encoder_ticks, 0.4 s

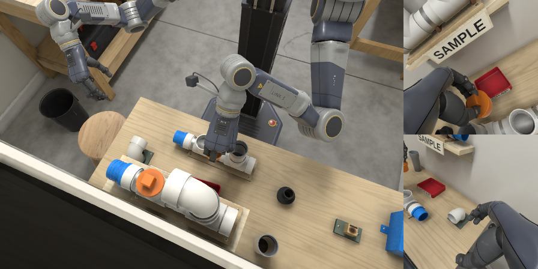R joints 76 52 -43 92 83 -102 -12, 423 -359 231, -14 40 -91, 94 34 0, 68, tips 15 5 124, 24 88 125, 6 88 125, -10 40 66, -22 39 59. L joints 15 55 -60 108 21 -109 62, 479 42 214, 1 -5 -100, -99 -11 0, 17, tips 15 -30 124, 24 -61 126, 6 -62 125, -10 -42 56, -22 -42 51. Torso joints 601. Base. Camera 711 156 884, -35 -22 -91, -41 91 -6
2912,2637,1556,3094,2987,887,1914,68,15,5,124,24,88,125,6,88,125,-10,40,66,-22,39,59,2223,2674,1369,3278,2285,804,2755,17,15,-30,124,24,-61,126,6,-62,125,-10,-42,56,-22,-42,51,601,0,0,2048

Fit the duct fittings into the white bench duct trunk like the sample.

2912,2637,1556,3097,2987,887,1916,69,14,5,124,24,88,125,6,89,125,-10,40,66,-21,39,59,2133,2625,1275,3273,2208,805,2843,2,18,-51,117,22,-49,122,6,-52,121,-10,-42,56,-21,-41,52,600,0,0,2048
